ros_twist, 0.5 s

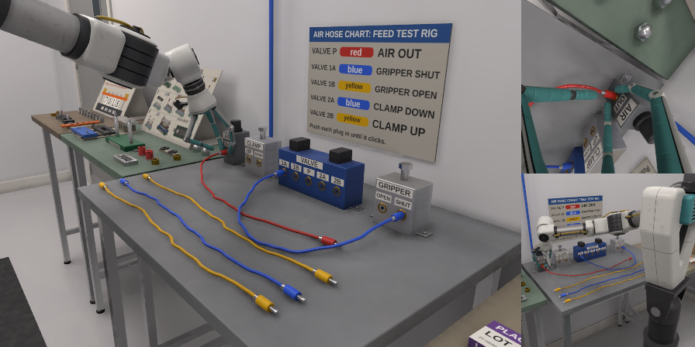R 803 -80 896, 37 -11 -92, 88 -26 39, 34, tips 0 -27 168, 19 10 199, -20 11 200. Base. Camera -113 -937 1227, 75 58 -31, 61 -79 -1

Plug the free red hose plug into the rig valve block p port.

twist: {linear: {x: -0.032, y: -0.025, z: 0.085}, angular: {x: 0.00, y: 0.00, z: -0.09}}
gripper: {position: 0.036}
thumb: {thumb_x: 0.000, thumb_y: 0.000, thumb_z: 0.000}
index: {index_x: 0.009, index_y: 0.000, index_z: 0.002}
middle: {middle_x: 0.000, middle_y: 0.000, middle_z: 0.000}
cmd_vel: {linear: {x: 0.000, y: 0.000}, angular: {z: 0.000}}
